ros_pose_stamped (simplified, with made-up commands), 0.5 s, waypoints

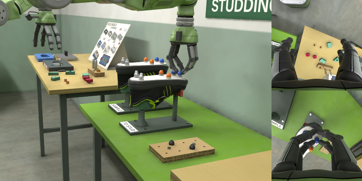R 676 -261 965, 0 0 -100, 25 -97 0, 0, tips 18 -7 146, 18 7 146, -18 12 146, -18 -13 146. L 484 351 1006, 0 0 -100, 0 100 0, 126, tips 18 74 147, 18 -74 147, -18 -74 147, -18 74 147. Base. Camera -193 -936 1159, 67 70 -24, 73 -69 2
right_pose: {position: {x: 0.6756, y: -0.2606, z: 0.9652}, orientation: {x: -0.992, y: -0.126, z: 0.000, w: 0.002}}
right_gripper: {position: 0.0000}
right_thumb: {thumb_x: 0.0184, thumb_y: -0.0067, thumb_z: 0.1459}
right_index: {index_x: 0.0184, index_y: 0.0065, index_z: 0.1456}
right_middle: {middle_x: -0.0184, middle_y: 0.0123, middle_z: 0.1462}
right_ring: {ring_x: -0.0184, ring_y: -0.0130, ring_z: 0.1464}
left_pose: {position: {x: 0.4836, y: 0.3506, z: 1.0055}, orientation: {x: 0.002, y: -1.000, z: 0.000, w: 0.001}}
left_gripper: {position: 0.1261}
left_thumb: {thumb_x: 0.0184, thumb_y: 0.0740, thumb_z: 0.1466}
left_index: {index_x: 0.0184, index_y: -0.0741, index_z: 0.1465}
left_middle: {middle_x: -0.0184, middle_y: -0.0741, middle_z: 0.1465}
left_ring: {ring_x: -0.0184, ring_y: 0.0741, ring_z: 0.1465}
base: {forward: 0.0000, left: 0.0000, turn_left: 0.000}

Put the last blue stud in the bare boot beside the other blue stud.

right_pose: {position: {x: 0.6698, y: -0.2771, z: 0.9623}, orientation: {x: -0.914, y: 0.406, z: 0.000, w: 0.001}}
right_thumb: {thumb_x: 0.0184, thumb_y: -0.0049, thumb_z: 0.1450}
right_index: {index_x: 0.0184, index_y: 0.0035, index_z: 0.1443}
right_middle: {middle_x: -0.0184, middle_y: 0.0077, middle_z: 0.1448}
right_ring: {ring_x: -0.0184, ring_y: -0.0077, ring_z: 0.1450}
left_pose: {position: {x: 0.4838, y: 0.3506, z: 1.0055}, orientation: {x: 0.002, y: -1.000, z: 0.000, w: 0.002}}
